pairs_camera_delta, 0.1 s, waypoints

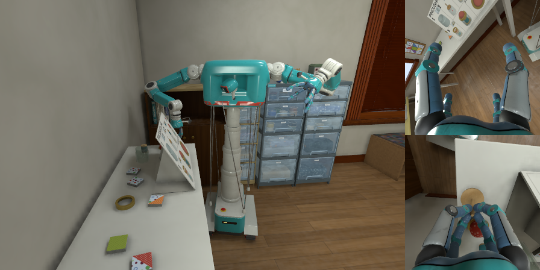R -165 17 1396, 3 94 35, -58 30 -76, 9, tips 0 -10 123, 11 0 123, 0 12 123, -12 0 123. L 454 -168 1016, -71 70 9, -13 -25 96, 126, tips 0 73 123, 73 0 123, 0 -73 123, -73 0 123. Base. Camera 562, -2 -94 -35

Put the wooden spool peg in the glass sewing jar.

R: position x=+0 y=+0 z=+0 rotation rx=+0.2 ry=-0.1 rz=+0.3 grip=-9 thumb thumb_x=+0 thumb_y=+5 thumb_z=+0 index index_x=-5 index_y=+0 index_z=+0 middle middle_x=+0 middle_y=-5 middle_z=+0 ring ring_x=+5 ring_y=+0 ring_z=+0 | L: position x=+0 y=+0 z=+0 rotation rx=-0.1 ry=+0.1 rz=+0.0 | base forward=+0 left=+0 turn_left=+0.0
